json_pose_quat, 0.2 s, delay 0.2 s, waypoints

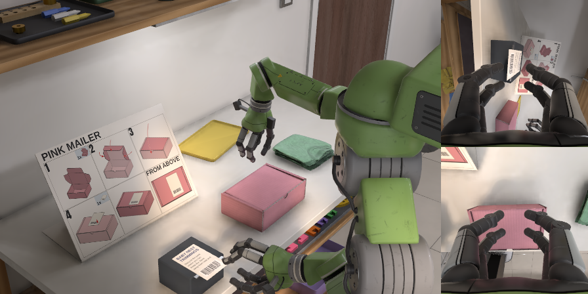R 715 -137 152, 12 2 -99, 18 -98 0, 33, tips 19 -25 147, 18 25 146, -18 25 147, -18 -25 146. L 407 199 108, 87 35 -35, 32 13 94, 36, tips 18 26 147, 18 -26 147, -18 -26 146, -18 26 146. Base. Camera -371 887 993, 67 -56 -48, -64 -77 0
{"right": {"position": [0.715, -0.137, 0.152], "rotation": [0.006, -0.994, -0.090, -0.062], "gripper": 0.033, "thumb": [0.019, -0.025, 0.147], "index": [0.018, 0.025, 0.146], "middle": [-0.018, 0.025, 0.147], "ring": [-0.018, -0.025, 0.146]}, "left": {"position": [0.407, 0.199, 0.108], "rotation": [0.320, 0.460, 0.679, 0.473], "gripper": 0.036, "thumb": [0.018, 0.026, 0.147], "index": [0.018, -0.026, 0.147], "middle": [-0.018, -0.026, 0.146], "ring": [-0.018, 0.026, 0.146]}, "base": [0.000, 0.000, 0.000]}

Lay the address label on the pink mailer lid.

{"right": {"position": [0.715, -0.137, 0.150], "rotation": [0.007, -0.994, -0.090, -0.061], "middle": [-0.018, 0.026, 0.147], "ring": [-0.018, -0.026, 0.146]}, "left": {"position": [0.410, 0.199, 0.106], "rotation": [0.320, 0.461, 0.679, 0.474], "thumb": [0.018, 0.026, 0.146], "index": [0.018, -0.025, 0.147], "ring": [-0.018, 0.025, 0.146]}}
